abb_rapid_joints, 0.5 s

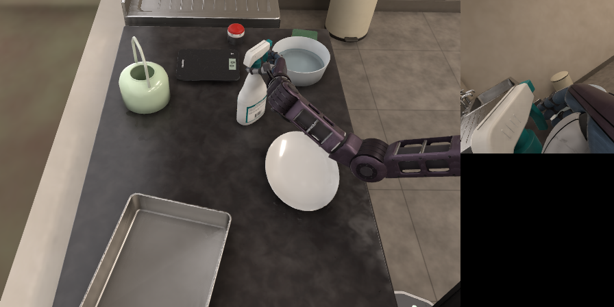R joints 47 18 24 65 113 64 -51, 564 -588 216, 65 -68 -34, -71 -70 6, 78, tips 13 -5 104, 17 87 104, 4 83 104, -11 81 102, -23 79 90. Torso joints 727. Camera 672 377 996, -2 -63 -78, -100 1 2
MoveAbsJ [47.1,17.6,24.3,65.5,113.4,63.7,-51.4], vmax, fine, tool0;
g_MoveTo 77.6;
Set_thumb [13.0,-4.9,103.6];
Set_index [17.1,87.3,104.3];
Set_middle [3.7,83.2,104.5];
Set_ring [-10.8,80.6,102.1];
Set_little [-22.9,79.0,90.0];
Set_torso [726.7];

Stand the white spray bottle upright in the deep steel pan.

MoveAbsJ [46.0,17.7,25.1,65.1,116.0,63.5,-48.7], vmax, fine, tool0;
g_MoveTo 70.5;
Set_thumb [13.0,-1.9,104.6];
Set_index [17.9,81.0,105.5];
Set_middle [3.5,80.8,105.4];
Set_ring [-10.8,81.5,101.8];
Set_little [-23.0,81.6,88.8];
